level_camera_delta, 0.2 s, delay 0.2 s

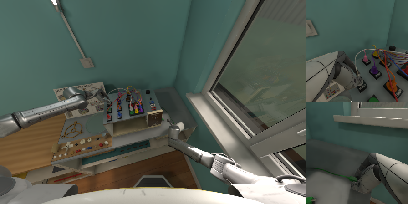R 211 860 466, -17 87 47, 94 0 34, 10, tips 16 33 134, 17 70 135, 7 47 80, -11 43 71. L -354 590 534, 45 89 3, 0 4 -100, 0, tips 17 -40 134, 19 -61 135, 7 -49 68, -11 -46 60. Base. Head 0 49. Camera 1636, 0 75 66, 100 0 0

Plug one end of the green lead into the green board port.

R501502500500500500501t500498500i500500500m500500500r500500499 L500507500500500500501t503472488i504527486m500500500r500500500 B500500500 E499500
